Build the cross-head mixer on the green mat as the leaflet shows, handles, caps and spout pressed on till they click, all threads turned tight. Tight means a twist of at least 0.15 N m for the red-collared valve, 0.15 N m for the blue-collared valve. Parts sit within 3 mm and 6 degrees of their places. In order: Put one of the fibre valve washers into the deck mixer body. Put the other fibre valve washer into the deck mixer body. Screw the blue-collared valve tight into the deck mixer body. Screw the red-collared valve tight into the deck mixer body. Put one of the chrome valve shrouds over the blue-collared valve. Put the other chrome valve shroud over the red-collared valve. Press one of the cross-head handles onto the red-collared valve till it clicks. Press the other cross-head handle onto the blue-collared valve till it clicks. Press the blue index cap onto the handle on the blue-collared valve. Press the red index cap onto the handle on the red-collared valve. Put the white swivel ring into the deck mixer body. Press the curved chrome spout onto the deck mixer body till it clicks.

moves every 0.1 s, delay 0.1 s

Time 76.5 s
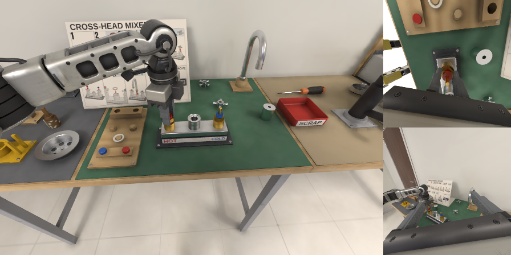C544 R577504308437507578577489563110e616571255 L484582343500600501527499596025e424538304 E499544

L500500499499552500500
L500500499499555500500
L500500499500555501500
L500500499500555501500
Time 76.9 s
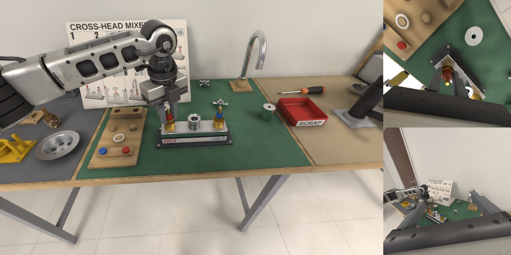C544 R577504308437507578577489563110e616571255 L484582343500600500583500555025e424537304 E499544

L500500499500555500500
L500500499500555500500
R500507507498500499500 L500500499500555501500
R499516516496500498460 L500500499500555500500
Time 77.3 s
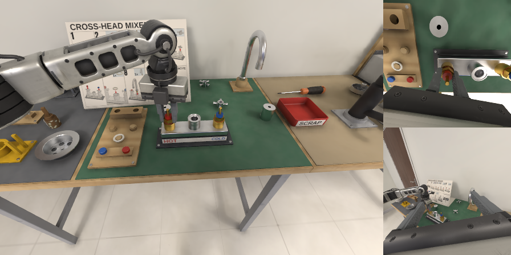C544 R577504308437507578577489563110e616572255 L484582343500600501594500465025e424536304 E499544

R499529523495501497460 L500500499500555500500
R499540527494501497460 L500500499500555501500
R499545528493501497486 L500500499500555501500
R499546527492501496500 L500500499500555501500
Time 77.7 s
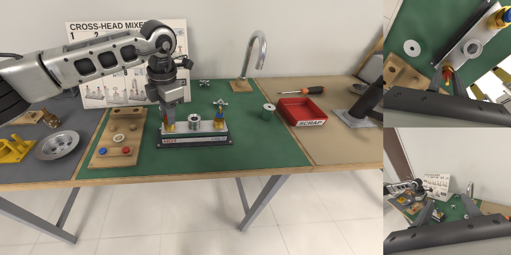C544 R576516317438515577577490563065e613577253 L484582343500600500546500411025e423535304 E499544

R499546527492501496500 L500500499500554500500
R500546527493501496500 L501500498500554500500
R500546527493501496500 L501500498500555501500
R500546526492501496500 L500500498500555501500
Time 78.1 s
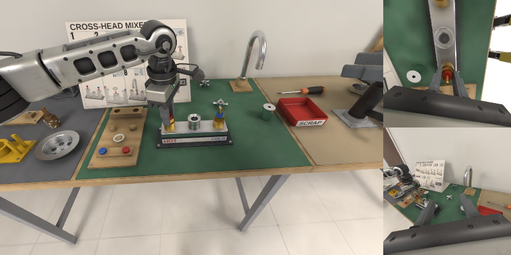C544 R576539331441529575577494563060e608584249 L484582343500600501456501410025e423535304 E499544

R500546526492501496500e493506501 L500500498500555500500
R500546526493501496500e493506504 L500500498499555500500
R500545527493501496500e494504506 L500500498499555501500
R501545527493501496500e495502509 L500500498500555501500
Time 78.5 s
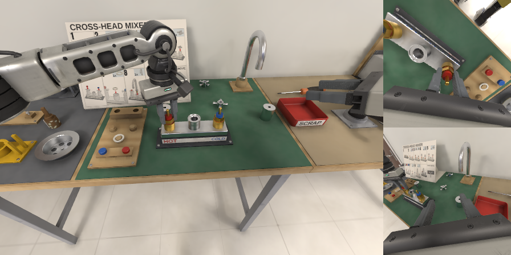C544 R576558342443540572577496563060e606585250 L484583343500600501407501463025e423534304 E499544

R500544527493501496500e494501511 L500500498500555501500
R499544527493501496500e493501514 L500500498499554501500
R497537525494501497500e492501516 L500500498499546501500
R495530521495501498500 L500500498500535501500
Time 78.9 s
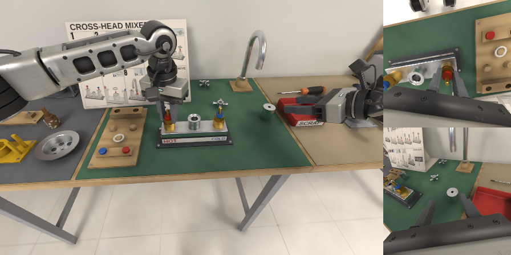C544 R575578354446551567578499563060e603586255 L484583343500600501410500543025e423534304 E499544

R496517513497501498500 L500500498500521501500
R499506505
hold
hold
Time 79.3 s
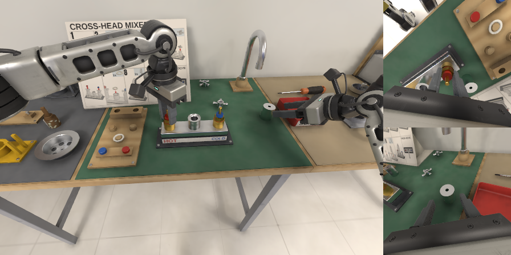C544 R574586360448556565578500562060e601586259 L484582343500600501430500571025e423534304 E499544

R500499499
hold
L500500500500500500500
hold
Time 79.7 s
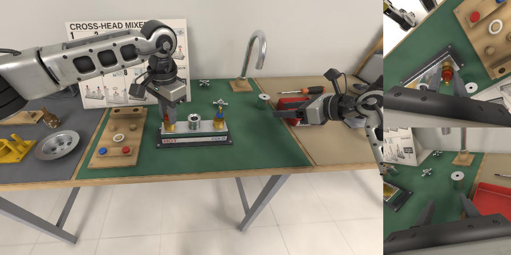C544 R574586360448556565578500562060e601586259 L484582343500600501430500571025e423534304 E499544

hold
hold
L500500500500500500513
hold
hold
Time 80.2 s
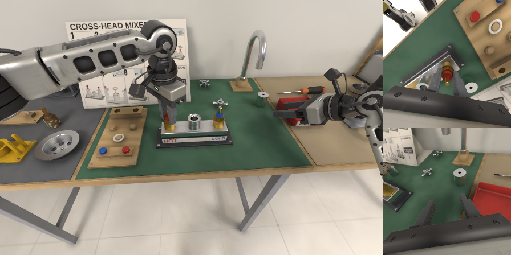C544 R574586360448556565578500562060e601586259 L484582343500600501430500572027e423534304 E499544

hold
R500500503 L500500499500494500500
R500499516500504500500 L500500499500474500500
R500499529500508501500 L499500499500455500500
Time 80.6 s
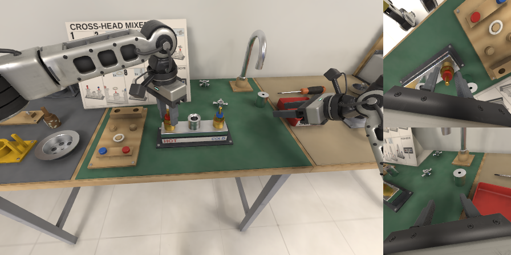C544 R574586361448556565578500562060e601586260 L484582343500600501428500569038e423534304 E499544

R499500534500508501500 L500500499499447500500
R498503531500507500500 L500500500499446500500
R495507525500505500500 L500500500500445500500
R492511519 L500500500500445500500
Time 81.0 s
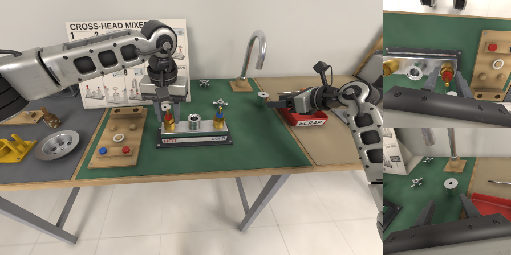C544 R574587374455556570585501553060e596584269 L484582343500600500400500502038e423534304 E499544

R490513517 L500499500500446500500
R490513516 L500499500500446500500
R492510513 L500500500500445500500
R495507508 L500501500500445500500
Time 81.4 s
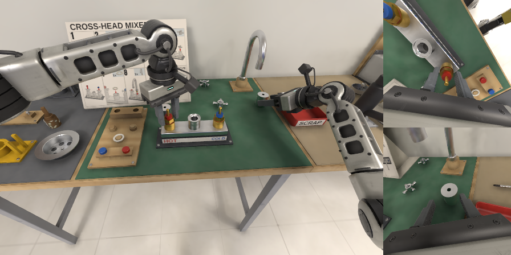C544 R570592382456555571585501552060e591584275 L484582343500600500432500427038e424534304 E499544

R497503504 L500500500501445500500
R499502502501500500473 L500500500501445500500
R500501501 L500500500500446500500
L500500500500446500500
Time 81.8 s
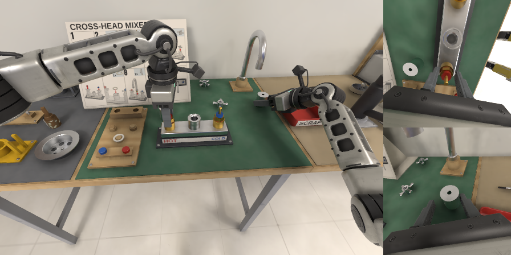C544 R568594385457555571585500552048e590584276 L484582343500600501509501400038e423535304 E499544

L500500500500445500500
L500500500500445500500
L500500500500445500500
R500500500499500499490 L500500500500446500500
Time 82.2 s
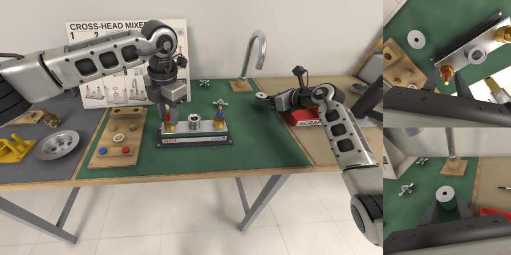C544 R568594385456555571585500552040e590584276 L484582343500600500586500449038e424536304 E499544

L500500500500446500500
R500500500500500500500 L500500500500445500500
Re496502500 L500500500500445500500
L500500500501446500500
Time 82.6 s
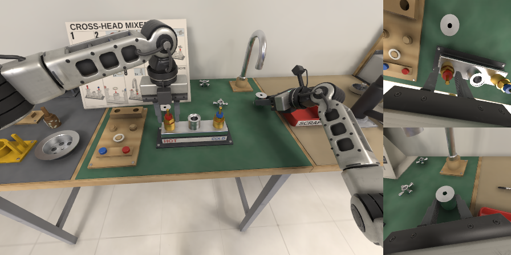C544 R568594385457555571585500552040e589584276 L484582343500600500596500529038e424537304 E499544

L500500500501446500500
L500500500500448500500
L500500500500457500500
L500500500500469500500
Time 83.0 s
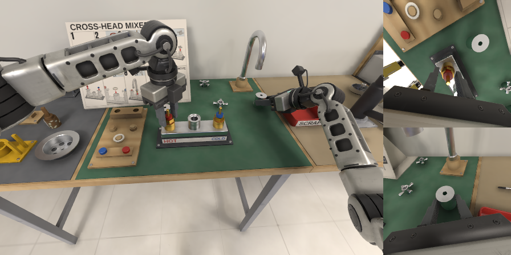C544 R568594385457555571585500552040e589584277 L484582343500600500546500589038e424537304 E499544

L500500500500484500500
hold
hold
L500500500500500500481
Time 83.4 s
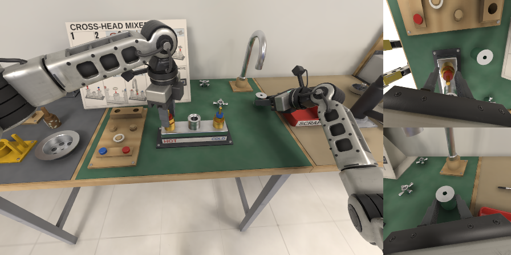C544 R568594385457555571585500552040e589584277 L484582343500600501527500596038e424538304 E499544

hold
hold
hold
L500500499499506500500
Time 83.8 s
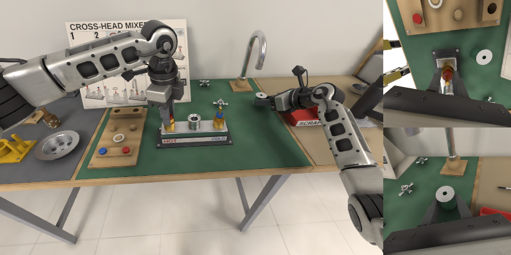C544 R568594385457555571585500552040e589584276 L484582343500600501527499596025e424538304 E499544

L500500499499526500490
L499500499499545500500
L499500499499553500500
L500500499499555501500
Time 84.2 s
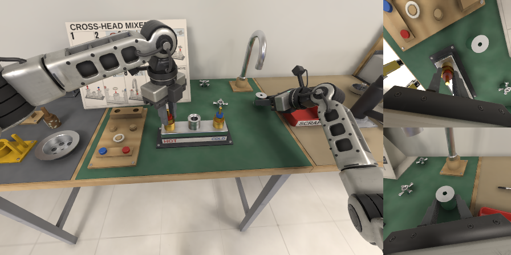C544 R568594385457555571585500552040e589584276 L484582343500600501567499574025e424537304 E499544

L500500499500555501500
L500500499500555500500
L500500499499555501500
L500500499500555501500
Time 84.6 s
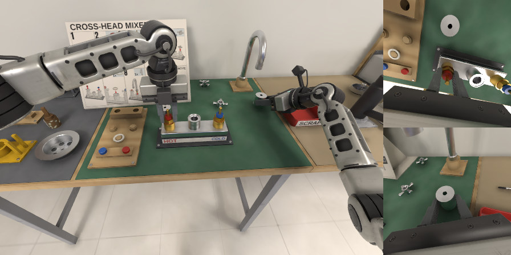C544 R568594385457555571585500552040e589584276 L484583343500600500599500489025e424536304 E499544

L500500499500555500500
L500500499500555500500
L500500499500555500500
L500500499500555501500
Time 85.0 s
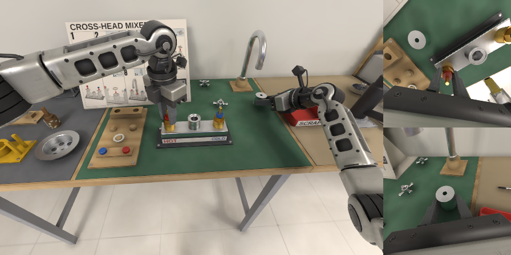C544 R568594385457555571585500552040e589584276 L484583343500600500558500419025e423535304 E499544

L500500499500554501500
L501500499500554500500
L501500499500555500500
L501500498500555500500
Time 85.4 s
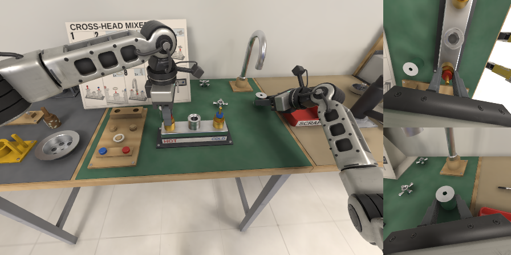C544 R568594385457555571585500552040e589584276 L484583343500600500489500401025e423535304 E499544

L501500498500555500500
L500500498500553500500
L500500498500546500500
L500500498500539500500
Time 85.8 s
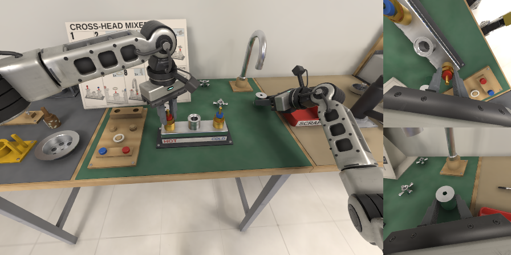C544 R568594385456555571585500552040e589584276 L484583343500600500417500445025e423534304 E499544

L500500498500536500500
L500500498500535500500
L500500498500531500500
L500500498500525500500
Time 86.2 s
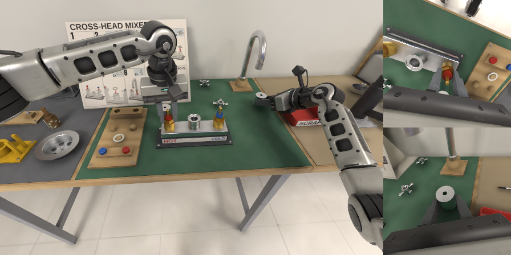C544 R568594385456555571585500552040e589584276 L484583343500600500401500487025e423534304 E499544

L500500498500520501500
L500500498500516501500
L500500499500510500500
hold
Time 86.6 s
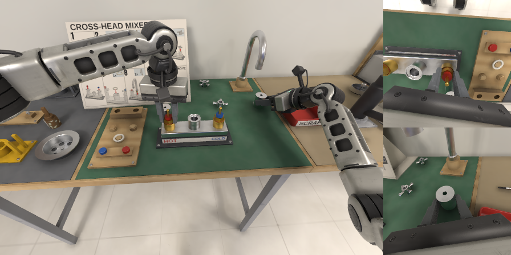C544 R568594385457555571586500552040e589584276 L484583343500600500401500513027e423534304 E499544

hold
L500500500500502500515
hold
hold
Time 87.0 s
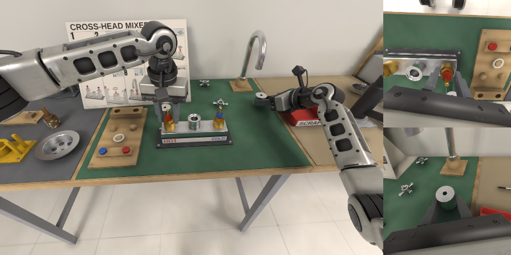C544 R568594385457555571586500552040e589584276 L484583342500600500401500514042e423534304 E499544

hold
R500499500 L500498500
R500493500 L500491500
R499485498 L500483500
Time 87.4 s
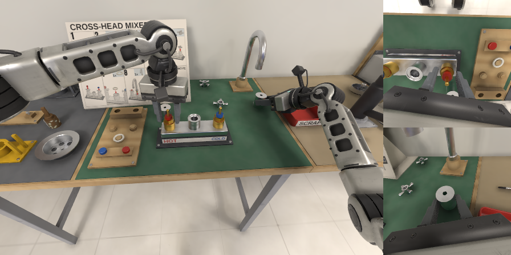C544 R568594385457555571585500552040e589584276 L484582342500600500401500515042e423534304 E499544

R493479490500499500500 L500475500
R485477481500498500500 L499472501498496500500
R478478472500497500500 L494476503491482500500
R473481466500496500500 L490483506484468499518e509486501
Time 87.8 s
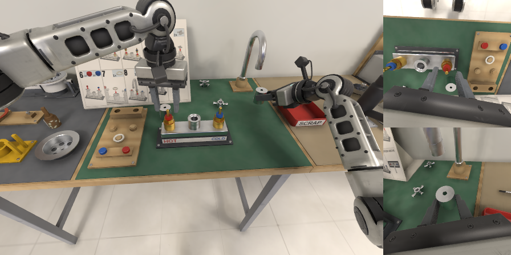C544 R563585379456555571585500553040e591584275 L483571343500600497400500509042e424529304 E499544

R471482463500495500500 L487495509482462497500e506492501
R472483462500495501500 L486504511483461495500
R472483462500496501500e500508488 L488511511483461492500
R472482461500496500500e498506490 L490514511485461490500
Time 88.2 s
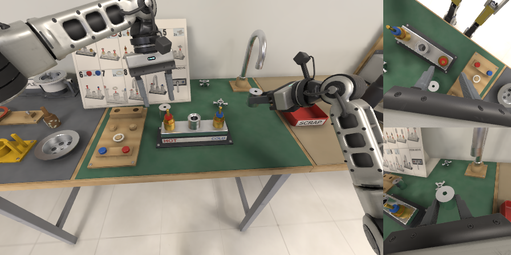C544 R551576362451555568581500559040e593587269 L478570347515595474412501453060e427527305 E499544

R472481461500496500500 L490516512487462488500
R473481462500496500500 L491516513489462486500
R473481463500496500500 L492516514491461484500
R473482466499496501500 L492516515494461482500
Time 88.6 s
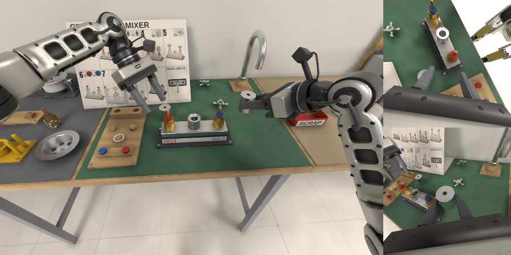C544 R538567343448555565577499563040e593589265 L474578353553581478461500408060e414539300 E499544

R475486477499496501500 L491516516497461482500
R479492488500497500500 L491516518499462482500
R488497496 L494515519501463481500
R496498499 L496513517503466484500
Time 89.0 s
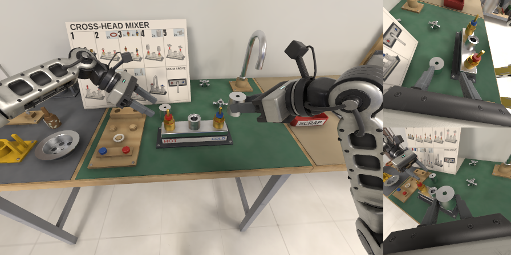C544 R529564337445555562575500566040e591589268 L470584360575565509512500401060e401548291 E499544

R500499500 L498507510503480491500
hold
hold
hold
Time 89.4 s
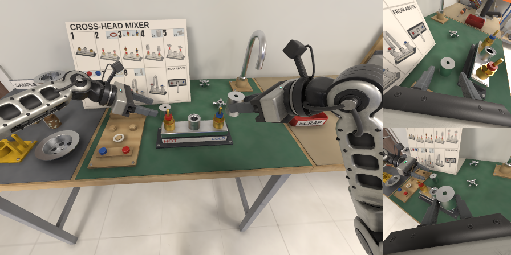C544 R529563337445555562575500566040e590589269 L469587364578555530536500407060e394554283 E499544

R495500506
R490501512499500500500
R487501514
R487501514500500499500
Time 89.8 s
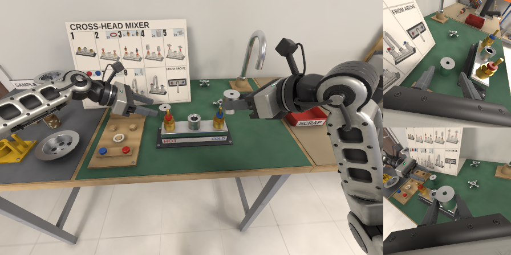C544 R525564341445556562575501566040e587588272 L469587364578555530536500407060e394554283 E499544

R490502511e489500509
R494504507
R497510503
R499517501
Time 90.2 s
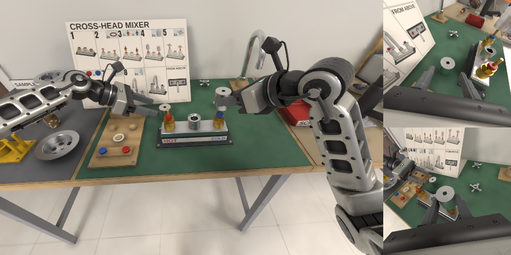C544 R522565344445556562575500566040e584588275 L470586364578556530536500407060e394554283 E499544

R500520500
R501520499
R501516499
R500512500
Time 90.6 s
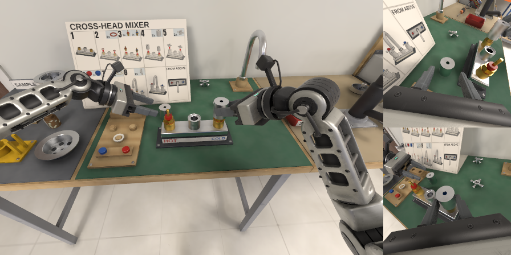C544 R522574344445556562575500566040e585592268 L470586364578556530536500407060e394553283 E499544

R500510500
R500509500
R500505500
hold
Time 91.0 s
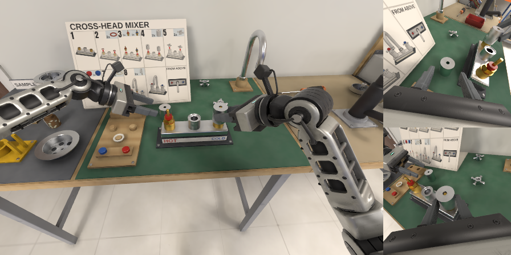C544 R522578344445556562575500566040e585593266 L469586364578556530536500407060e394553283 E499544

R500500500
hold
L501501501
L507506503
L514511506
L518514508
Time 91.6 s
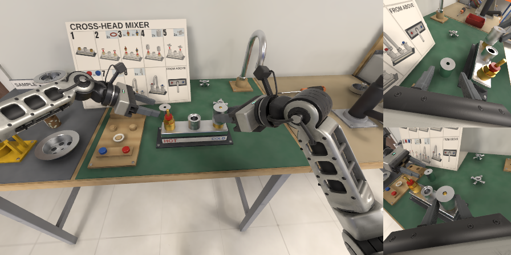C544 R522578344445556562575500566040e586593266 L473589365578556530536500407060e397555285 E499544

R500501500 L517513508
R500505500 L514510505
R500510500 L510507503
R500510500 L505504502
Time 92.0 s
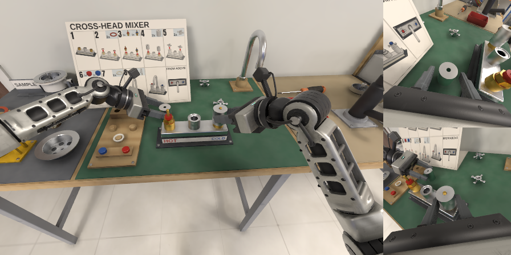C544 R522580344445556562575500566040e586594264 L479594368578556530536500407060e402557288 E499544

R500509500 L502502502
R500505500 L501501501
hold
hold
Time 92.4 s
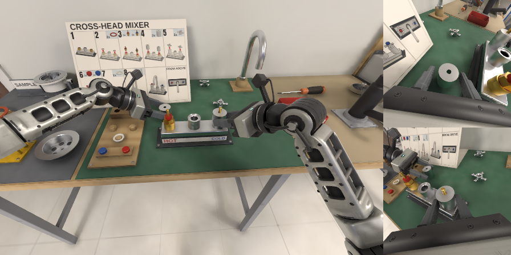C544 R522582344445556562575500566040e586594263 L480594368578555530536500407060e402558289 E499544

R500501500499500500518 L500500500500500500473
hold
hold
hold
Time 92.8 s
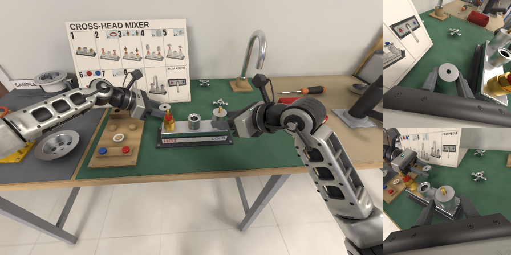C544 R522583344445556562575501566058e586594263 L480594368578556530536500407040e402558288 E499544

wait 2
R505491494 L500493500500500500490
R512482489e507497499 L500484499500499500500
R523480490499504499500 L499475493500496500500
R533482494497509498517 L498468485500494499500e478479489
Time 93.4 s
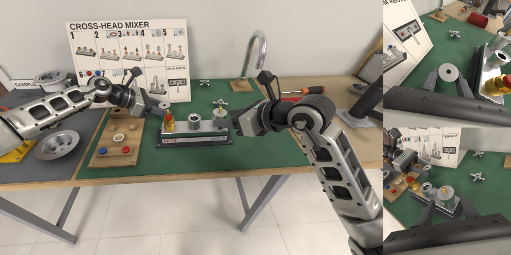C544 R526578341446556562575500566058e589593263 L480590367577556531537500407040e400554288 E499544

R541482499496512498500 L496465477500493499500
R547483502496513498500 L495466470500492500500
R549485503496513498500 L494469466500491500500
R550485503496513498500e516488501 L494471463500491500500
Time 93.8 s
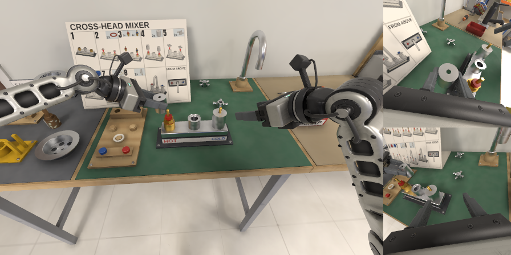C544 R545570341459562567586501551075e597588263 L477575356573555541548501412040e388543279 E499544

R550484502496513497500e515487502 L493475461499491500500
R548484501496513497500 L493480461499492499500
R541486501497512498500 L498487469499493499500
R533489501498509498500 L502494479500495500500
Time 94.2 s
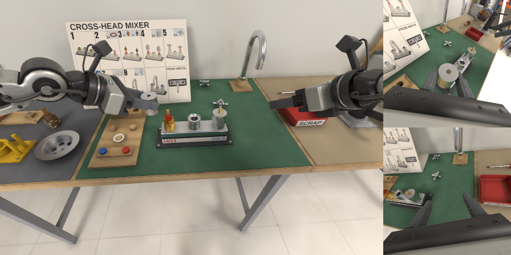C544 R566563342475567570594501533075e604582263 L474565340567555550560500420040e380537268 E499544

R519494501498505499500 L503499490
hold
R500500500 L500500500499500500500
R500500500
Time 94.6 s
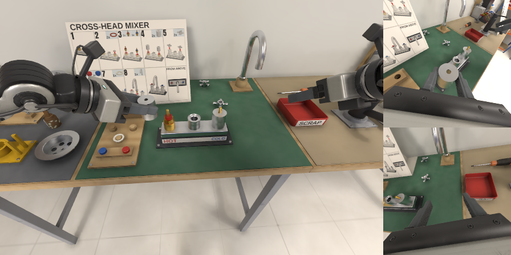C544 R573561342480569570596501527075e606580263 L475564336565555552562500422040e379537268 E499544

hold
L501500501
L508501507
L516501513
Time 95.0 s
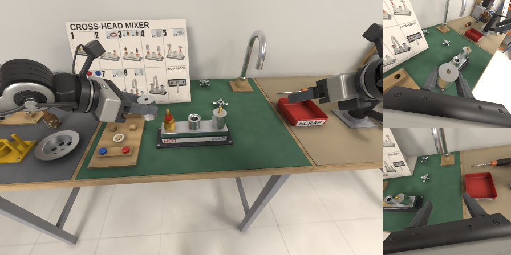C544 R573561342480568570596500527075e606580263 L476564336565555552562500422040e380538270 E499544

L520501516
L519501516
L515501512
L510503508
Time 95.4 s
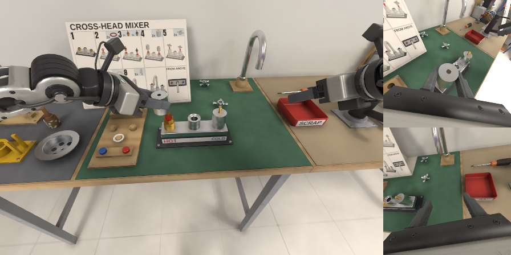C544 R573561342480568570596500527075e606580263 L483565342565555552562500422040e385539277 E499544

L505510504
L501517501
L499520500e499506498
L499520500e500504499
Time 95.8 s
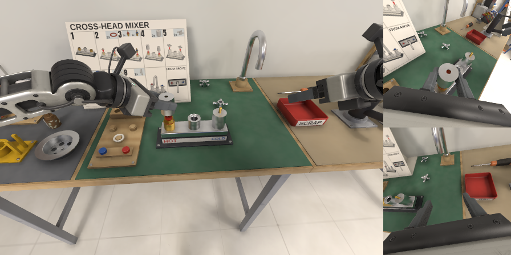C544 R573561342480568570596500527075e606580263 L486570345565555552562500422040e388542280 E499544

L500516500e500506499
L500512499
L500510500
L500509500
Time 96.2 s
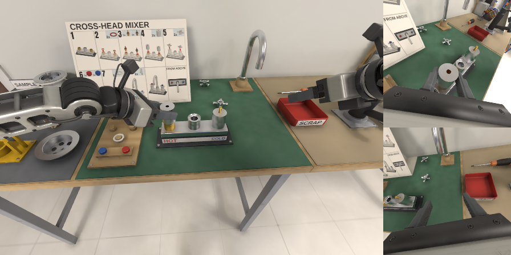C544 R573561342480568570596500527075e606579263 L486576345565555552562500422040e388544279 E499544

hold
L500501500
hold
hold
L500505500
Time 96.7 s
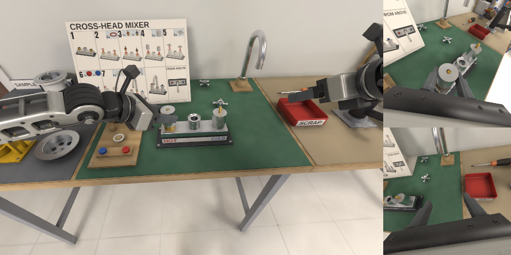C544 R573561342480568570596500527075e606579263 L486578345565555552562500422040e388545279 E499544

L500510500
L500511500
L500509500500500500518
L500505500
